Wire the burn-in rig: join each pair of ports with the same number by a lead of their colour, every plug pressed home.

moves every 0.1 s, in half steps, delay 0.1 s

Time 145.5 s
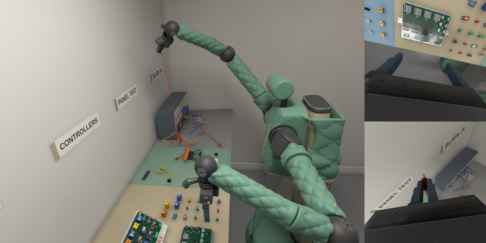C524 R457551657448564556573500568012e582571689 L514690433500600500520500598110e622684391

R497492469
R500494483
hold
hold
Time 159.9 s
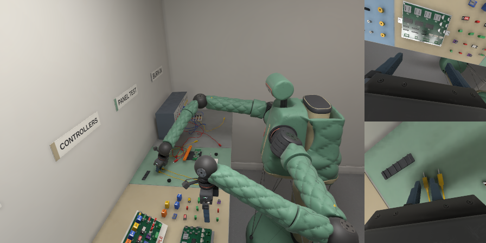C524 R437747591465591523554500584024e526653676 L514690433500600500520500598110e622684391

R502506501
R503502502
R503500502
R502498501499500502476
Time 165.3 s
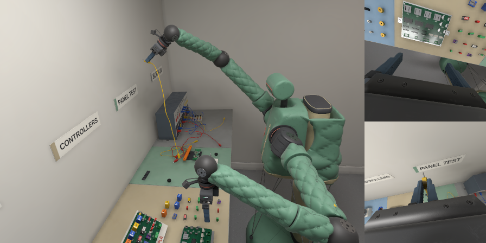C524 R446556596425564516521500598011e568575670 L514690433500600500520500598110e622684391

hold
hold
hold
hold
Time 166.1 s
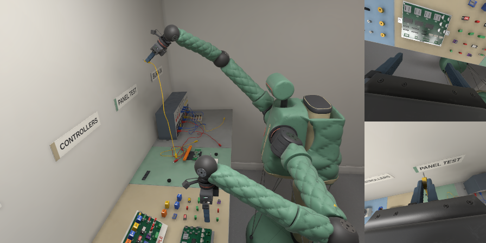C524 R446556596425564516521500598011e568575670 L514690433500600500520500598110e622684391

hold
hold
R509496508
R512498515
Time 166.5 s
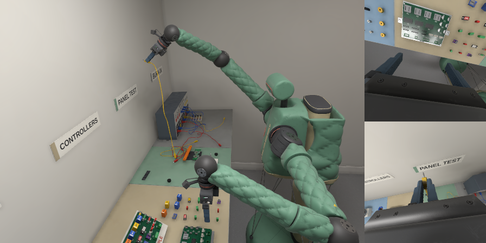C524 R446556596425564516521500598011e568575670 L514690433500600500520500598110e622684391

R516496523
R517498528
R521496536
R524498543
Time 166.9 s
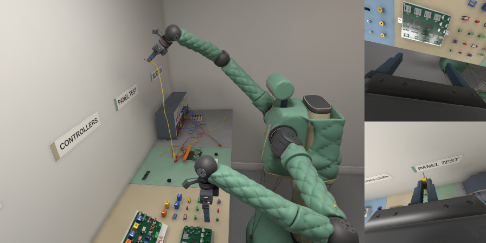C524 R449556601425564516521500598011e570575677 L514690433500600500520500598110e622684391

R528496548e509502533
R531498555e513502538
R533496561e516504544
R538498569e516510552
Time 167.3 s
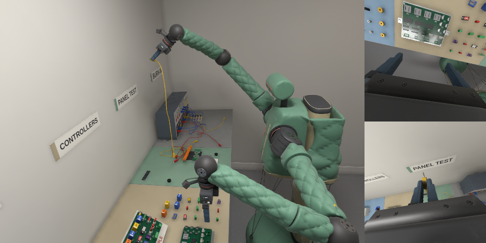C524 R454556611425564516521500598011e575575688 L514690433500600500520500598110e622684391

R541498576e521510555
R543500582e526512561
R547498587e528514565
R553498594e532518570
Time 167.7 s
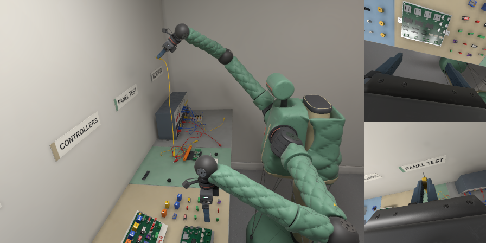C524 R462556627425564516521500598011e583577704 L514690433500600500520500598110e622684391

R553498596e535520570
R553498596e537522566
R552498598e537524566
R552498595e536526561
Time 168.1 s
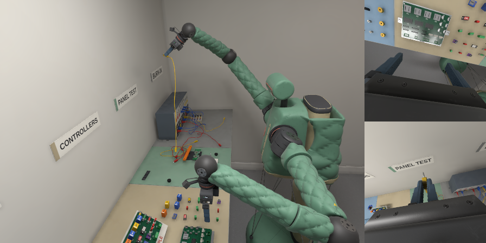C524 R473557647425564516521501598011e593582720 L514690433500600500520500598110e622684391

R550498597e541526561
R552498598e540528558
R555498597e541530557
R553498596e541532554
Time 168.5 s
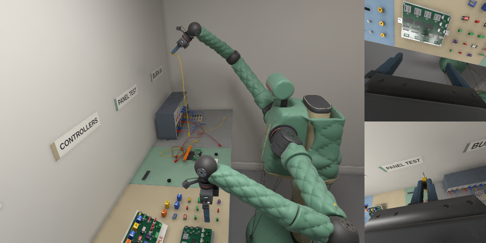C524 R483557667425564516521500598011e604588735 L514690433500600500520500598110e622684391

R552498598e542532552
R550498597e541534550
R552500595e541536547
R552500595e540536544
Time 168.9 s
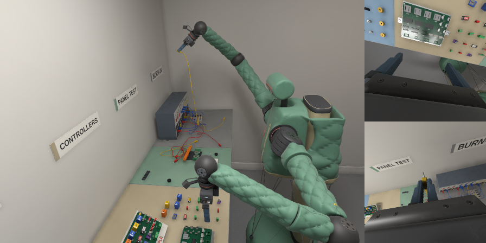C524 R494557687425564516521500598011e615596747 L514690433500600500520500598110e622684391

R552498595e541534540
R552498598e541536540
R552498595e540536537
R550500597e540536534
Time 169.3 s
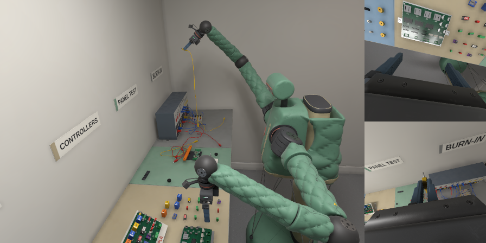C524 R504557707425564516521500598011e626603756 L514690433500600500520500598110e622684391

R550500597e536538532
R552498598e538538530
R553498596e537536527
R553498594e535534524
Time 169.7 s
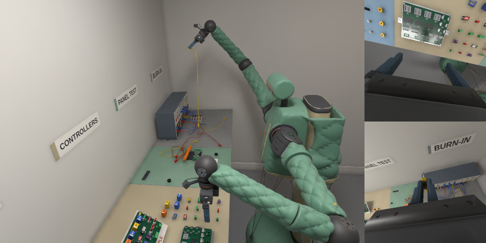C524 R514557727425564515521501598011e635612763 L514690433500600500520500598110e622684391

R553498596e533534522
R554500599e531534521
R552500598e531532519
R552500598e529530517
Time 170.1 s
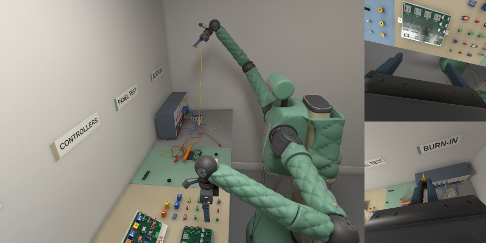C524 R525558747425564515521500598011e643619767 L514690433500600500520500598110e622684391

R550498597e526528515
R552498595e523526513
R552498595e522524510
R552498595e520520509
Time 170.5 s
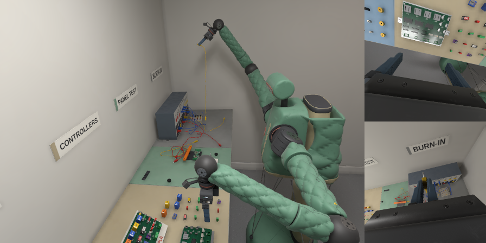C524 R535558767425564515520501598011e650625770 L514690433500600500520500598110e622684391

R553500596e520520509
R553498594e517516507
R548498586e511512505
R540498573e508508503
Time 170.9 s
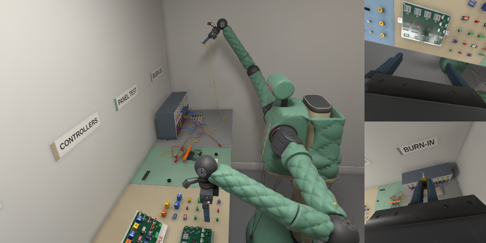C524 R546558787425564515520501598011e654629772 L514690433500600500520500598110e622684391

R532500560
R526498547
R521498533
R514498522
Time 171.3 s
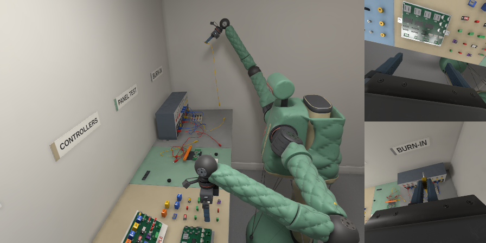C524 R552558799425564515521501598011e655630772 L514690433500600500520500598110e622684391

R509498511
hold
hold
hold
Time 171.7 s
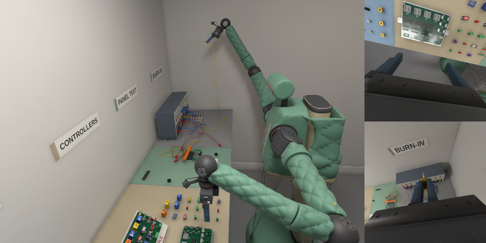C524 R553558802425564516521500598011e656631772 L514690433500600500520500598110e622684391

hold
hold
R502496497
R501496496
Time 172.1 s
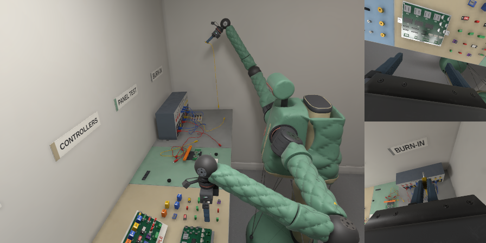C524 R553558802425564516521500598011e656630772 L514690433500600500520500598110e622684391

hold
hold
hold
R511498512
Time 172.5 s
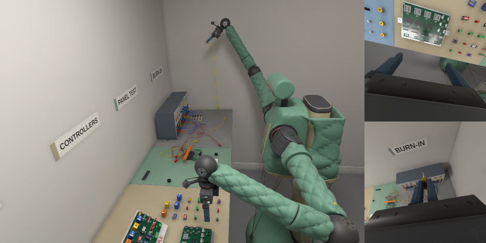C524 R553558801425564516521500598011e655630772 L514690433500600500520500598110e622684391

R518498527
R525498538
R526498547
R529506551e507500500
